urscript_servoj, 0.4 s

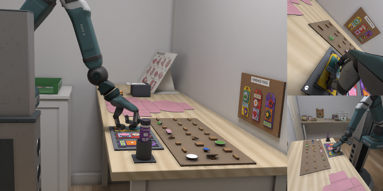R joints 98 28 135 -20 -4, 8 -444 0, -4 0 -100, -9 -100 1, 4, tips 17 32 107, 18 59 108, 6 44 67. Torso joints 595. Base. Camera -1178 -298 343, 97 -17 -17, -16 -99 4
servoj([1.7164, 0.4851, 2.3532, -0.3499, -0.0672])
rq_move(245)
set_thumb([0.017, 0.032, 0.107])
set_index([0.018, 0.059, 0.108])
set_middle([0.006, 0.044, 0.067])
set_torso([0.595])
set_base([0.000, 0.000, 0.0000])

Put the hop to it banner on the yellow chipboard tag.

servoj([1.7177, 0.4857, 2.3535, -0.3503, -0.0683])
rq_move(220)
set_thumb([0.017, 0.026, 0.107])
set_index([0.018, 0.065, 0.107])
set_middle([0.006, 0.044, 0.072])
